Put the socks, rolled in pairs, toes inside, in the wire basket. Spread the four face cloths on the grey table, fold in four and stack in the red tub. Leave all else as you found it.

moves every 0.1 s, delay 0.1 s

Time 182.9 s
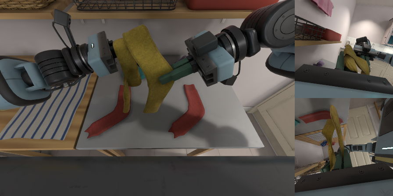C556 R511548299412547488511495401003e626545276 L501537321594482530530498405003e379559275 E500556

hold
hold
hold
hold
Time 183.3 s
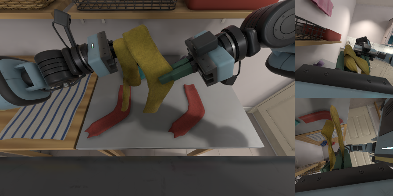C556 R511548299412547488511495401003e626545276 L501537321594482530530498405003e379559275 E500556

hold
hold
hold
R498502500500500502500
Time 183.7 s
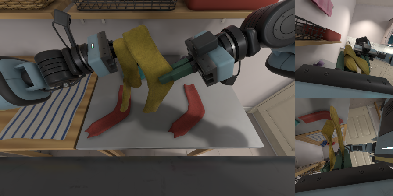C556 R511548299412547488511495401003e626545276 L501537321594482530530498405003e379559275 E500556

R496504501500500504500
R494507501500499506500
R492508502499499508500
R490510503499499510500
